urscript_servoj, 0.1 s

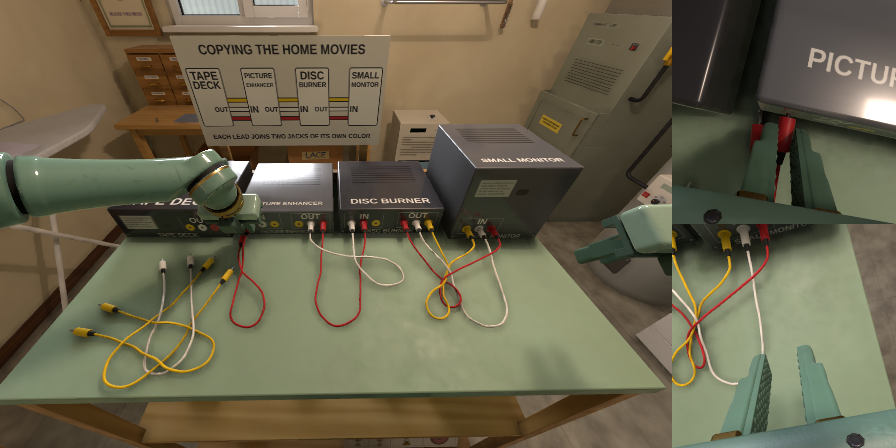R joints 136 90 -109 134 113 -100 75, 425 -378 175, 45 -1 -89, 0 -100 1, 22. L joints 109 38 -112 93 -127 71 -136, 625 211 48, 43 1 -90, 2 -100 -1, 12. Torso joints 270. Base. Head 0 41. Camera 177 0 452, 75 0 -66, 0 -100 0
servoj([2.3677, 1.5663, -1.9032, 2.3304, 1.9733, -1.7408, 1.3012]) # right
rq_move(203) # right
servoj([1.8966, 0.6589, -1.9484, 1.6203, -2.2249, 1.2326, -2.3751]) # left
rq_move(228) # left
set_torso([0.270])
set_base([0.000, 0.000, 0.0000])
set_head([-0.0003, 0.7218])

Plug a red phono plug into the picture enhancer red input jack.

servoj([2.3659, 1.5630, -1.9050, 2.3263, 1.9712, -1.7372, 1.2990]) # right
servoj([1.8880, 0.6503, -1.9446, 1.5980, -2.2445, 1.2104, -2.3650]) # left
rq_move(255) # left
set_base([0.000, 0.000, -0.0003])
